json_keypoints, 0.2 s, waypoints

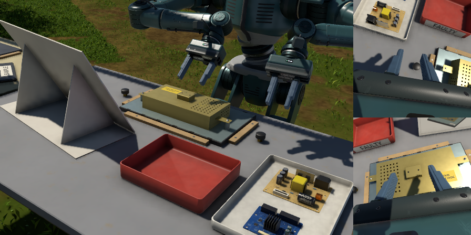R 469 1 117, 76 0 -65, 0 -100 0, 68. L 493 282 126, 68 8 -72, 10 -99 -1, 38. Base. Camera 1392 586 520, -74 -51 -44, -58 81 3
{"right": {"points": [378.4, 1.5, 195.1, 469.5, 45.0, 116.8, 469.3, -42.9, 116.9]}, "left": {"points": [411.2, 272.4, 212.7, 496.4, 253.1, 125.5, 490.4, 310.6, 126.1]}, "base": [0.0, 0.0, 0.000]}

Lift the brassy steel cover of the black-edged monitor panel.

{"right": {"points": [379.1, 0.8, 195.0, 469.9, 46.1, 116.5, 469.8, -44.8, 116.5]}, "left": {"points": [411.6, 271.7, 213.6, 496.8, 252.4, 126.4, 490.7, 309.8, 126.8]}, "base": [-0.6, -0.1, 0.000]}
